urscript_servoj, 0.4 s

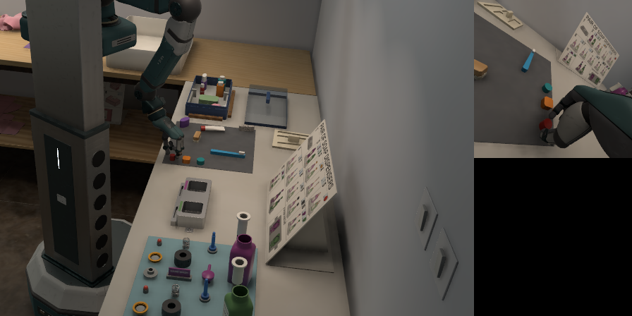R joints 88 80 130 -67 0, 86 -307 29, 0 0 -100, 3 -100 0, 13, tips 15 27 124, 15 66 126, 6 44 74. Torso joints 838. Base. Camera -1257 -1331 1026, 75 43 -51, 54 -84 10
servoj([1.5365, 1.4039, 2.2681, -1.1768, 0.0038])
rq_move(219)
set_thumb([0.015, 0.027, 0.124])
set_index([0.015, 0.066, 0.126])
set_middle([0.006, 0.044, 0.074])
set_torso([0.838])
set_base([0.000, 0.000, 0.0000])

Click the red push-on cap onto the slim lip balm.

servoj([1.5367, 1.4278, 2.2459, -1.1777, 0.0037])
rq_move(242)
set_thumb([0.015, 0.030, 0.124])
set_index([0.016, 0.058, 0.126])
